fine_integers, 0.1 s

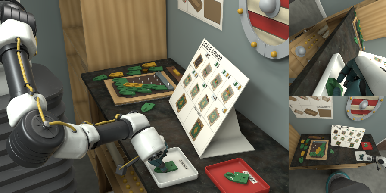R 345 -348 18, 50 -3 -86, 16 99 6, 3, tips 18 34 106, 18 60 108, 7 43 74, -10 41 66, -21 40 59. Base. Camera -180 -1182 748, 44 78 -44, 86 -51 -4
34518,-34836,1840,2320,26037,186,279,1772,3398,10609,1805,6019,10778,660,4335,7360,-1024,4050,6583,-2137,3957,5901,0,0,0

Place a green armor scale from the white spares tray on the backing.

34542,-34755,1100,2453,26012,219,264,1768,3406,10609,1783,5999,10763,652,4380,7321,-1026,4044,6546,-2106,3961,5906,-4,-9,0
